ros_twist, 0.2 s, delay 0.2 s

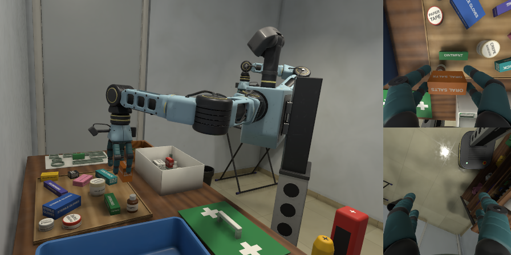R 263 -394 328, 0 0 -100, 0 100 0, 112, tips 19 -66 131, 19 66 131, -19 66 131, -19 -66 131. L 377 518 157, -3 4 -100, 84 -54 -5, 58, tips 19 38 131, 19 -37 131, -19 -43 131, -19 43 131. Base. Camera -146 1064 439, 44 -88 -19, -88 -47 8

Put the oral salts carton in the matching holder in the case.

right_twist: {linear: {x: 0.000, y: 0.000, z: 0.000}, angular: {x: 0.00, y: 0.00, z: 0.00}}
right_gripper: {position: 0.112}
right_thumb: {thumb_x: 0.000, thumb_y: 0.000, thumb_z: 0.000}
right_index: {index_x: 0.000, index_y: 0.000, index_z: 0.000}
right_middle: {middle_x: 0.000, middle_y: 0.000, middle_z: 0.000}
right_ring: {ring_x: 0.000, ring_y: 0.000, ring_z: 0.000}
left_twist: {linear: {x: -0.056, y: -0.278, z: 0.025}, angular: {x: 0.01, y: 0.07, z: 0.04}}
left_gripper: {position: 0.059}
left_thumb: {thumb_x: 0.000, thumb_y: 0.000, thumb_z: 0.000}
left_index: {index_x: 0.000, index_y: 0.000, index_z: 0.000}
left_middle: {middle_x: 0.000, middle_y: 0.011, middle_z: 0.000}
left_ring: {ring_x: 0.000, ring_y: -0.010, ring_z: 0.000}
cmd_vel: {linear: {x: 0.000, y: 0.000}, angular: {z: 0.00}}
